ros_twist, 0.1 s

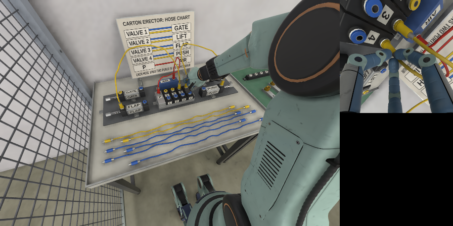R 561 -72 106, 67 12 -73, 72 13 68, 7, tips 0 -17 147, 10 0 145, -7 -1 144. Base. Head -17 53. Camera 52 188 553, 58 -18 -80, -29 -96 0

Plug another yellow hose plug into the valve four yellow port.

twist: {linear: {x: -0.026, y: 0.001, z: 0.015}, angular: {x: 0.00, y: 0.00, z: 0.00}}
gripper: {position: 0.009}
thumb: {thumb_x: 0.000, thumb_y: 0.019, thumb_z: 0.000}
index: {index_x: 0.147, index_y: 0.085, index_z: 0.068}
middle: {middle_x: -0.170, middle_y: 0.093, middle_z: 0.074}
cmd_vel: {linear: {x: 0.000, y: 0.000}, angular: {z: 0.00}}
head: {pan: 0.00, tilt: 0.00}
